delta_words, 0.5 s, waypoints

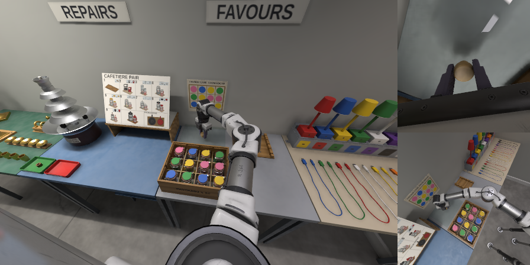R 29 608 647, 0 100 0, 60 0 -80, 33. Base. Camera 1414, 0 67 74, 100 0 0

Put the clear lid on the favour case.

R left 3 up 118 near 20 tipaway 0 close 33 B500500500
